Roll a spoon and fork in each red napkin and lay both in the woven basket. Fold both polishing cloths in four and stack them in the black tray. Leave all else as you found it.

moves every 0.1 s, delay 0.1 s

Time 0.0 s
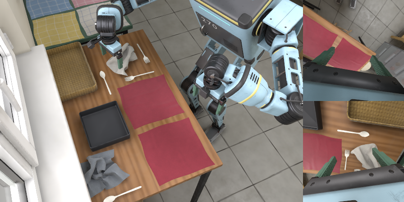C555 R460755479500600500430500572110e469730551 L560743411500600500569500428110e629715388

hold
B501502497
B503507489
B506514479
B509521469
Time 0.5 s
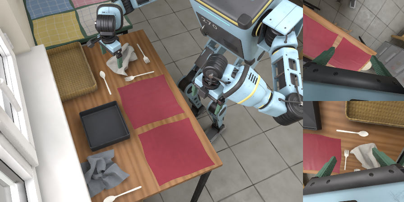C555 R459755481500600500432500573110e470730551 L558742411500600499568500427110e627715387

B512526461
B514530454
B516532450
B516533449
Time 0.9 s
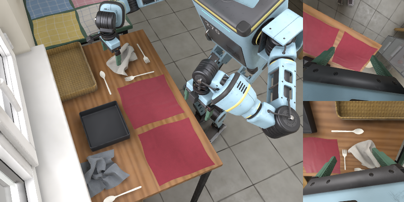C555 R459755486500600500441500581110e477730555 L548742405500600499558500419110e615715374

B516533450
B514531453
B512527459
B510522467
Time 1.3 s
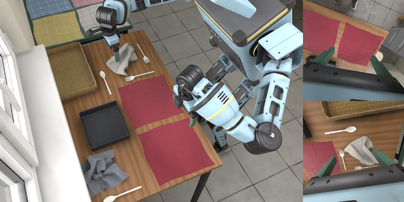C555 R458755493500600500454500589110e487730559 L535743399500600500546500411110e596715359

B508516475
B504509485
hold
hold
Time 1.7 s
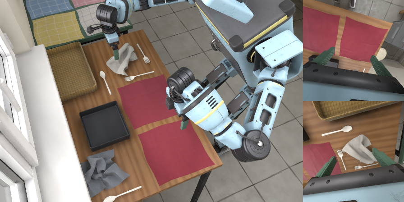C555 R458755496500600501459500591110e492730560 L529743397500600500540500408110e586715352

hold
hold
hold
hold
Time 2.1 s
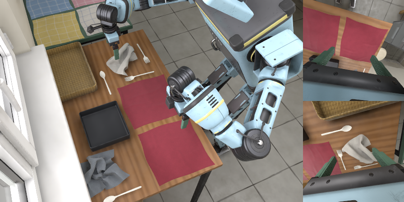C555 R459755496500600500459500591110e492730560 L529743398500600500540500409110e586715353

hold
R512501495500500500490e500497504
R526503490500501500470e499492508
R538507486e498489509
R545511484500502499472e498488507
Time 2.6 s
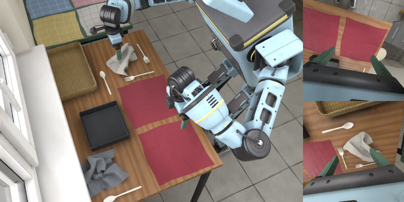C555 R464756494500600500460499592088e492729562 L529743398500600500540500409110e586715353

R544516484e498489506
R539521486499502499475e497488502
R533525489499502499500e499498500
R527526492500502499482
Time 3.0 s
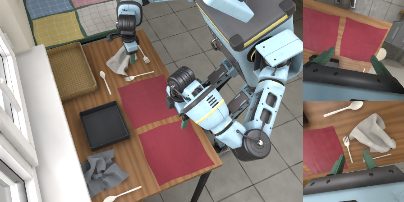C555 R481763488499600500462499593046e491724564 L529743398500600500540500409110e586715352

R521529494
R515530496500501500500
R509529499
R505524500
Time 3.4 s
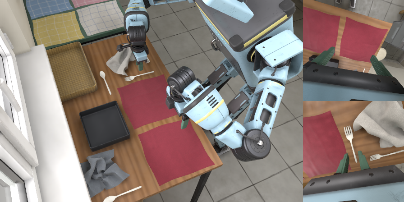C555 R491775485500600501464499593028e492729563 L529743398500600500540500409110e586715352

R502515500
R501505500499500500500
R500500500
hold
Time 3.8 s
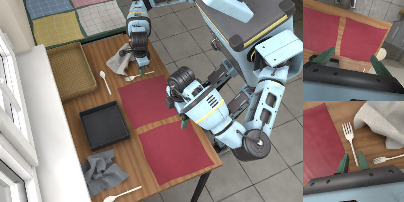C555 R492782485500600500464500593028e494733563 L529743398500600500540500409110e586715352

hold
hold
R500504500500500500497
R500508500500500500495
R499512499
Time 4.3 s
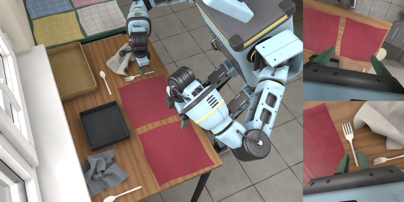C555 R492783485500600500464500593023e494733563 L529743398500600500540500409110e586715352

R499513498
R500513499
R500510500500499500500
R500506500
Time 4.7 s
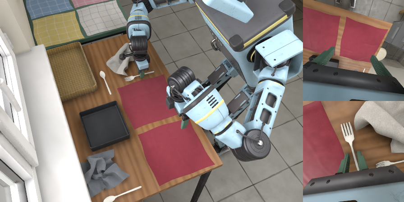C555 R492788485500600500464500593023e495735563 L529743398500600500540500409110e586715352

hold
hold
hold
R500499500500500500496
hold
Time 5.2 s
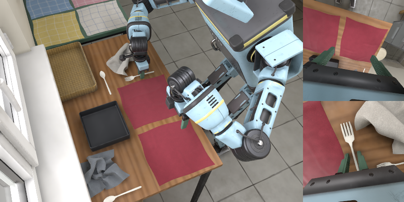C555 R492789485500600500464500593023e495736563 L529743398500600500540500409110e586715352

R500500500500500500496
hold
R500500500500500500496
hold
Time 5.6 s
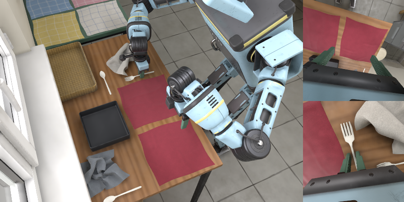C555 R492789485500600500464500593011e495736563 L529743398500600500540500409110e586715352

R500500500500500500497
hold
R500500500500500500497
hold
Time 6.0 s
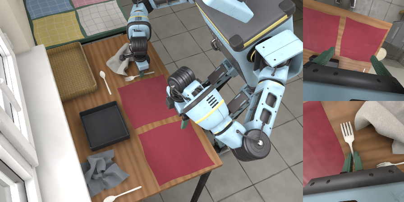C555 R492789485500600500464500593006e495736563 L529743398500600500540500409110e586715352

hold
hold
hold
R500500500500500500506
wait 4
R499494498500502500500
R499487497500504500500
R499483495500506500500
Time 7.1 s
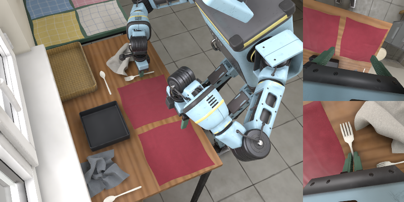C555 R492787484500600500465500594006e495736563 L529743398500600500540500409110e586715352

R500484494500508500500
R499489492500512500500
R499495490501516500500e497499489
R499499487500518500500e498501486
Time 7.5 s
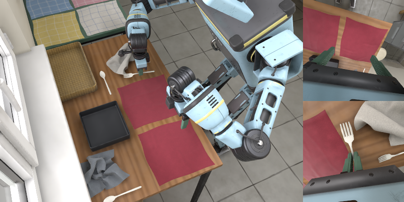C555 R491781481500600500480500598006e493734560 L529743398500600500540500409110e586715352

R499499484500518500500e499503484
R500499482500518500500e499504482
R500499481500518500500
R500499480500518500500
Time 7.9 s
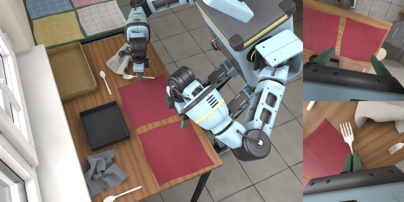C555 R491781474500600500507500600006e493735553 L529743398500600500540500409110e586715352

R500500479500518500500
R500500478500518500500
R501500477500518500500
R501499477500518500500
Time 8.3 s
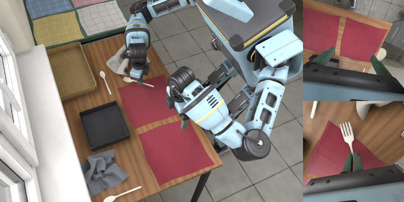C555 R492781465500600500533500594006e493737544 L529743398500600500540500409110e586715353

R500500477500519500500
R500500477500519501500
R500500478500518501500
R500499479499518500500
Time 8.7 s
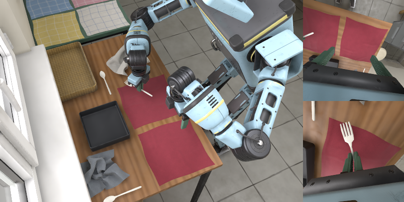C555 R492781455500600500558500581006e494739534 L529743398500600500540500409110e586715353

R500499480499518500500
R500500482500518500500e503498482
R500500484500518500500
R499500486500518500500
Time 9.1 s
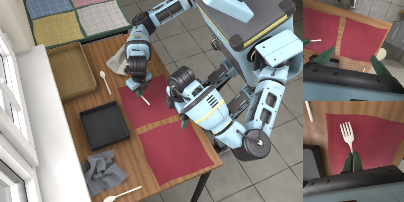C555 R492780447500600500578500563006e496739525 L529742398500600500540500409110e586715353

R500501488500517500500
R499503491500513500500
R499507493500508500500
R499512493500505500500
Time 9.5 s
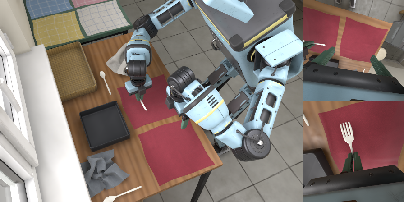C555 R492781443500600500590500544006e498740520 L529743398500600500540500409110e586715352

R499515494500504501500
R499514496500503501500
R500512498500502500500
hold
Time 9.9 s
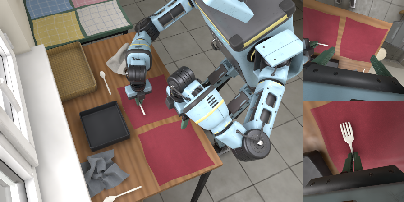C555 R491787440500600500592500539006e500742518 L529743398500600500540500409110e586715352

R500502500
hold
hold
R500500500500500500518
hold
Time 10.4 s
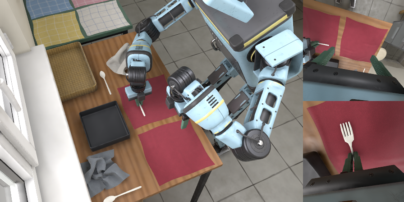C555 R492788440500600500592500539006e501743517 L529743398500600500540500409110e586715352

hold
hold
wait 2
R499492500
R499485501
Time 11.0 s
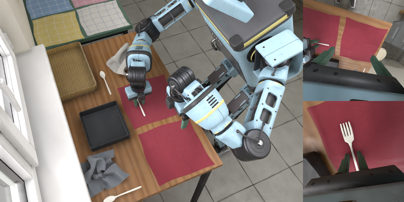C555 R492788440500600500592500539024e501743517 L529743398500600500540500409110e586715352

R498480503
R495480506
R488484513e491490512
R481489521
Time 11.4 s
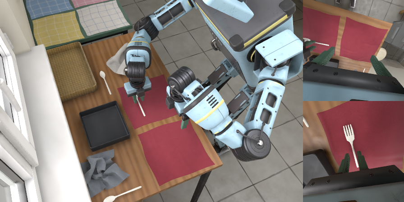C555 R490781441500600500592500539024e499740518 L529743398500600500540500409110e586715352

R473493530500499500500
R467495535
R462496537500499500500
R461497535
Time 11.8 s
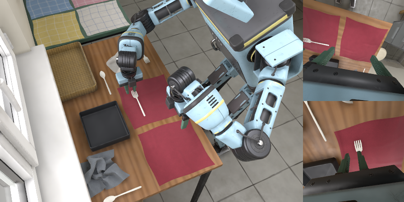C555 R479777453500600500592500539024e495737529 L529743398500600500540500409110e586715352

R459499530e492489521
R457502525500499500500
R456505520
R460508515
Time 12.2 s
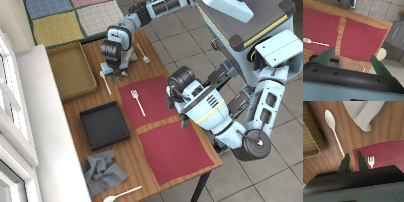C555 R462777466500600500591500540024e491733538 L529743398500600500540500409110e586715352

R473511510
R486513505
R494513502
R498512501
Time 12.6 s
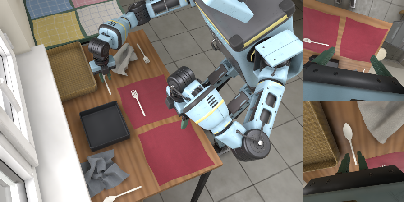C555 R449781471501600500591499541024e491732537 L529743398500600500540500409110e586715352

R500507500
hold
hold
R500504499
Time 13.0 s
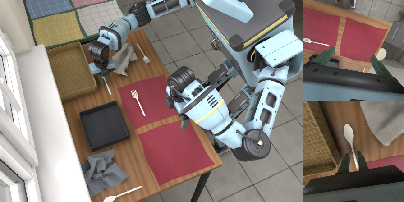C555 R449784471500600500591500541024e491733536 L529743398500600500540500409110e586715352

R500509499
R501512500
R500511500500501500500
hold
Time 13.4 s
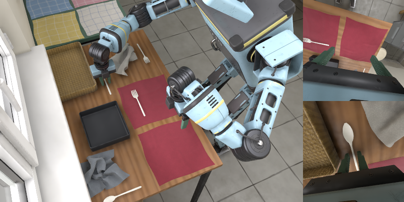C555 R449788471500600500591500541024e492734536 L529743398500600500540500409110e586715352

R500502500
R500500500
hold
R500500500500500500496
hold
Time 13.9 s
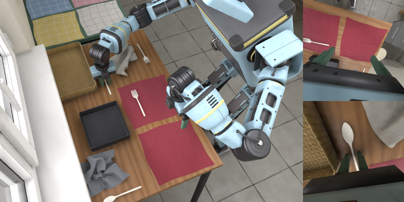C555 R449789471500600500592500540022e492735536 L529743398500600500540500409110e586715352

R500500500500500500496
hold
R500500500500500500496
hold
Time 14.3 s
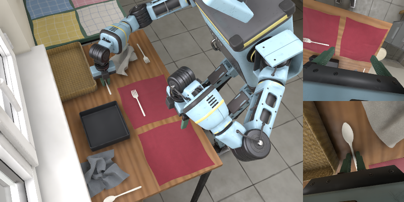C555 R449789471500600500592500540011e492735536 L529743398500600500540500409110e586715352

R500500500500500500497
hold
R500500500500500500497
hold
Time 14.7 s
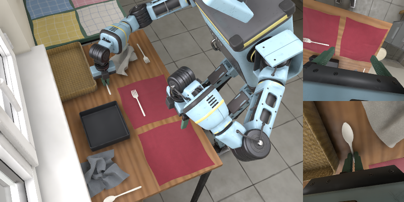C555 R449789471500600500592500540006e492735536 L529743398500600500540500409110e586715352

hold
hold
R501494500
R501488500500500500506
R503483499
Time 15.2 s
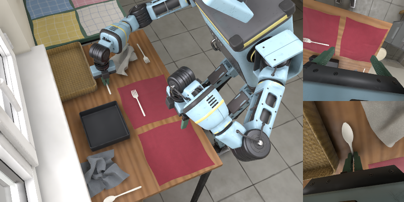C555 R449787471500600500592500540005e492735536 L529743398500600500540500409110e586715352

R507483498
R514486495e498496504
R522491492e500500504
R534495487500501500500e503506502
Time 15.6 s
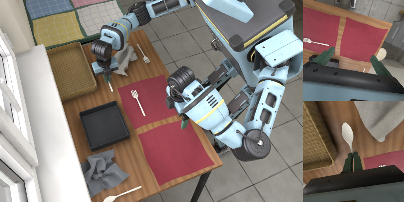C555 R453781469500600500592500540006e491733537 L529743398500600500540500409110e586715352

R543496482e504509498
R547497478
R547499474
R542500469500501499500
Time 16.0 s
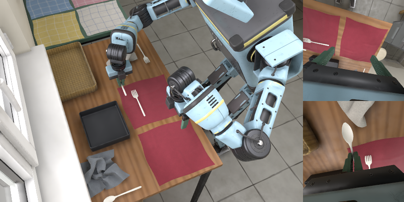C555 R472779461499600500592501539006e493736537 L529743398500600500540500409110e586715352

R537501466
R532503462
R527505463e509500467
R519507473
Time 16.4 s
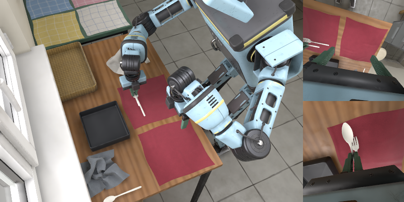C555 R487780446500600500592500538006e497740525 L529742398500600500540500409110e586715352

R510507485
R504509494
R502509497
R501509498
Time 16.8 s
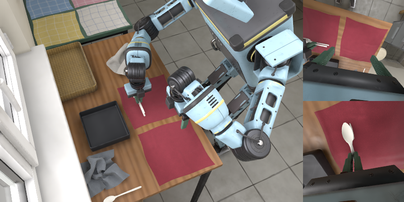C555 R491783441500600500592500538006e499740518 L529743398500600500540500409110e586715353

R501507499
R500504500
hold
hold
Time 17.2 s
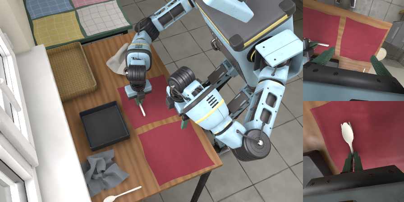C555 R491786440500600500592500538006e500742517 L529743398500600500540500409110e586715352

hold
R500501500
R500502500
R500502500
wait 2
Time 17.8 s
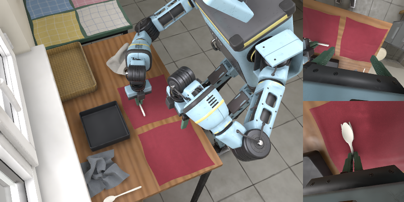C555 R491786440500600500592500538006e500742518 L529743398500600500540500409110e586715352

R500500500500500500524
hold
hold
hold
